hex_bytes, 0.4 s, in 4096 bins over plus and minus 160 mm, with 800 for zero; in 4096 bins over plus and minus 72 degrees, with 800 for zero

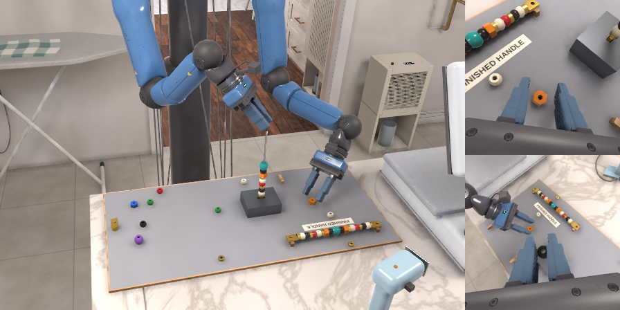R 104 629 1068, 67 71 -21, -31 0 -95, 17. L 267 878 1088, -45 71 -54, -77 0 64, 37. Base. Camera 921, 2 57 82, 100 -3 0

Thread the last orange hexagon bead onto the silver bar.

74980495D800800800DF478A7FA887800800800DB0800800800
